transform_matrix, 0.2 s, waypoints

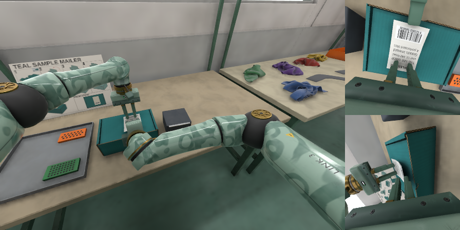R 539 158 907, 79 40 -47, -45 -16 -88, 10. L 639 196 894, -12 -4 -99, -33 95 0, 24. Base. Head 0 41. Camera 193 0 1283, 76 0 -65, 0 -100 0
right matrix: 0.422 -0.445 0.790 0.539 -0.905 -0.157 0.395 0.158 -0.052 -0.881 -0.469 0.907; gripper: 0.010
left matrix: -0.938 -0.326 -0.118 0.639 -0.323 0.945 -0.042 0.196 0.125 -0.001 -0.992 0.894; gripper: 0.024
base: 0.000 0.000 0.000
head: 0.001 0.714

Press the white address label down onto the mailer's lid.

right matrix: 0.489 -0.535 0.689 0.542 -0.864 -0.186 0.469 0.139 -0.123 -0.824 -0.553 0.916
left matrix: -0.937 -0.326 -0.122 0.638 -0.324 0.945 -0.040 0.197 0.128 0.002 -0.992 0.891
head: -0.002 0.715
